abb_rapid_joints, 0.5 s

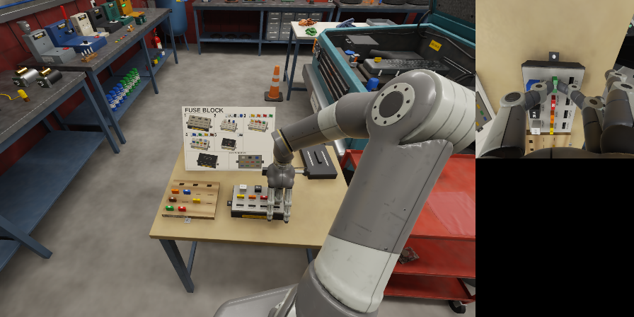R joints 50 31 43 118 -44 51 -167, 503 -113 74, -3 0 -100, -97 26 3, 3, tips 0 -14 174, 30 100 174, 0 13 178, -30 95 176. Torso joints 768. Camera 20 140 791, 70 -14 -70, -20 -98 0
MoveAbsJ [50.4,31.3,42.9,118.2,-44.3,51.2,-166.6], vmax, fine, tool0;
g_MoveTo 3.3;
Set_thumb [0.0,-13.5,174.3];
Set_index [30.3,100.2,174.5];
Set_middle [0.0,13.1,177.7];
Set_ring [-30.3,95.3,176.0];
Set_torso [767.6];

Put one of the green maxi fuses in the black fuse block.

MoveAbsJ [50.4,31.3,43.0,118.0,-44.2,51.6,-166.9], vmax, fine, tool0;
g_MoveTo 9.7;
Set_thumb [0.0,-18.1,174.6];
Set_index [30.3,99.9,174.7];
Set_middle [0.0,15.1,177.7];
Set_ring [-30.3,95.2,176.0];
